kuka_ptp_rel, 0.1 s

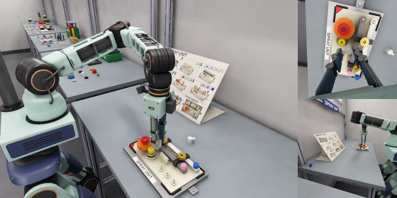R joints -13 75 -93 118 75 86 139, 318 -302 93, 0 0 -100, 90 44 0, 29. Torso joints 380. Base. Camera 15 -713 525, 48 74 -47, 84 -55 -1

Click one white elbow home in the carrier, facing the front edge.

PTP_REL {A1 2.79, A2 0.50, A3 0.35, A4 -1.30, A5 0.51, A6 0.24, A7 6.14}
GRIP(0.0)
